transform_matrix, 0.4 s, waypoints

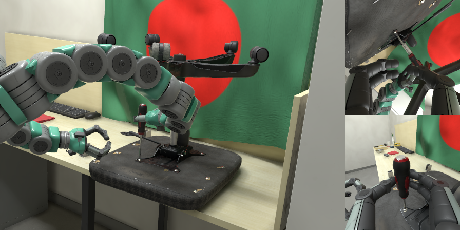R 781 -346 238, 54 80 -25, 83 -56 -1, 25, tips 0 -21 144, 12 21 146, -12 21 146. L 682 -267 157, 75 -65 -13, 57 53 63, 12, tips 0 15 129, 12 -14 130, -12 -14 130. Camera -406 -931 591, 90 36 -25, 39 -92 7
right matrix: 0.153 0.825 0.544 0.781 0.201 -0.565 0.800 -0.346 0.968 -0.013 -0.252 0.238; gripper: 0.025; thumb: 0.000 -0.021 0.144; index: 0.012 0.021 0.146; middle: -0.012 0.021 0.146
left matrix: 0.339 0.569 0.749 0.682 0.540 0.534 -0.651 -0.267 -0.770 0.625 -0.126 0.157; gripper: 0.012; thumb: 0.000 0.015 0.129; index: 0.012 -0.014 0.130; middle: -0.012 -0.014 0.130

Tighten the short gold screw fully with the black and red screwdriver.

right matrix: 0.219 0.570 0.792 0.778 0.135 -0.821 0.555 -0.343 0.966 -0.015 -0.257 0.238; gripper: 0.010; thumb: 0.000 0.006 0.131; index: 0.012 -0.002 0.136; middle: -0.012 -0.002 0.136
left matrix: 0.340 0.570 0.748 0.682 0.540 0.533 -0.651 -0.267 -0.770 0.625 -0.126 0.157
